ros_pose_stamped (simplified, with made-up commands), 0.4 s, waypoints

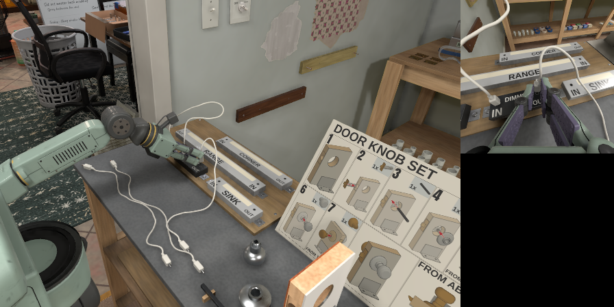R 696 293 80, 77 -20 -60, -25 -97 0, 12. Base. Camera 220 -404 659, 55 62 -56, 77 -64 4
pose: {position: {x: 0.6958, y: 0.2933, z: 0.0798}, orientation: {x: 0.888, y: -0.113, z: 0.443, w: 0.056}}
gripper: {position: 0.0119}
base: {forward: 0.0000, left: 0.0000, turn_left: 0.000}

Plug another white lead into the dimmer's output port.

pose: {position: {x: 0.6958, y: 0.2932, z: 0.0602}, orientation: {x: 0.888, y: -0.119, z: 0.439, w: 0.059}}
gripper: {position: 0.0002}
base: {forward: 0.0002, left: -0.0005, turn_left: 0.000}
